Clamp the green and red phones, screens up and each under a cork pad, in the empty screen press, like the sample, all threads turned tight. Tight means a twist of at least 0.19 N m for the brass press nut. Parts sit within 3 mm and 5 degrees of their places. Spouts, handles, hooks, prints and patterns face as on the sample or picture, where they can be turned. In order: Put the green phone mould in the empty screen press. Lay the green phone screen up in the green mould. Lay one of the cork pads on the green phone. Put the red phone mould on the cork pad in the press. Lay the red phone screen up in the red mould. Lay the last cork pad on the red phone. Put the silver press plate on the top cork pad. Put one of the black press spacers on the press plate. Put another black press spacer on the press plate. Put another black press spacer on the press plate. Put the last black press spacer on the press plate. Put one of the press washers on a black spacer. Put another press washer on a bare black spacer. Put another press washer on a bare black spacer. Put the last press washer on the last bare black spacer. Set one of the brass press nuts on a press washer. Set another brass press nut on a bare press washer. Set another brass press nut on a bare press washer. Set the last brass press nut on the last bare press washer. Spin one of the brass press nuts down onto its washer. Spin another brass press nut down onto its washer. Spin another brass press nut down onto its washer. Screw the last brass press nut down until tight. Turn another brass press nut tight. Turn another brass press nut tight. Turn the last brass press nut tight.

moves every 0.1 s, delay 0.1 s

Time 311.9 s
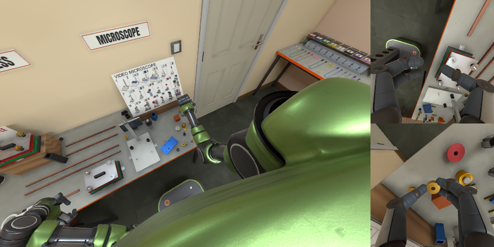C559 R497701394500600500504500400017t500482645i512516646m488518647e532654296 L371675240500600500434500575030t500524630i512477631m488477631e458658213

R447468439499486500500
R444477436499485500500
R443485435499484500500
R442490434500483500500
R442494433499483500500
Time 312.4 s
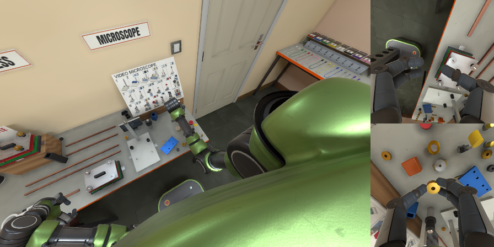C559 R477690371500600500522500403017t500482645i512516646m488518647e531656286 L371675240500600500434500575030t500524630i512477631m488477631e458658213

R441496433499482501500
R442497433499482501500
R442498433500482501500t500511496i500490497m500488495
R442498434500481501500
R442499434500481500500
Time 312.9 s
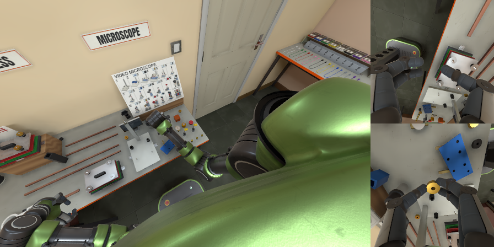C559 R454689346500600501545501411017t500482645i512516646m488518647e528657280 L371675240500600500434500575030t500524630i512477631m488477631e458658213

R441499434499481500500
R442499433499482500500
R442498433499482501500
R442498433499483501500
R442498434500483501500 L501499499
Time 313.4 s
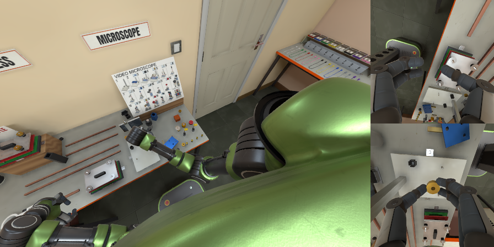C559 R433688323500600500564500423017t500482645i512516647m488517646e521655278 L371675240500600500434500575030t500524630i512477631m488477631e458658213

R442498434500484501500
R442497434500485501500
R443497433499486500500
R444498435499488500500
R447500438499489501500
